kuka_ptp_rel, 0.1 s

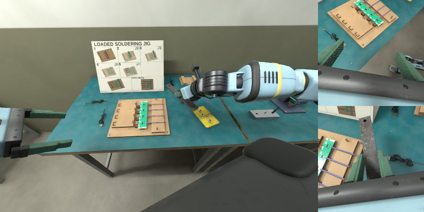R joints 128 69 -102 126 -132 56 62, 562 -290 103, 71 11 -70, 16 -99 0, 29. L joints 75 46 -21 122 -87 83 -19, 479 164 179, 21 -74 -64, -96 -27 0, 110. Torso joints 327. Base. Head -23 46. Camera 214 -31 448, 64 -27 -72, -38 -92 0

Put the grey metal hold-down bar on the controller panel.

R: PTP_REL {A1 -1.28, A2 -4.57, A3 0.10, A4 0.20, A5 -2.73, A6 5.54, A7 7.45}
R: GRIP(0.8)
L: PTP_REL {A1 -0.78, A2 0.04, A3 -0.10, A4 -0.02, A5 -0.29, A6 -0.35, A7 -0.41}
SET_torso({t1 4.2})
